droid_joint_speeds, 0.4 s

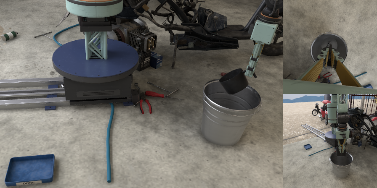R joints 37 75 89 0 18 2, 671 -484 403, -3 2 -100, -64 -77 0, 9. Torso joints 21. Base. Camera -52 -1490 1013, 18 81 -56, 98 -18 6

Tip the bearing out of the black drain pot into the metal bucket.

[-0.01, 0.00, 0.53, 0.03, -1.11, -0.02, 1.00, 0.000, 0.000, 0.000, 0.000]
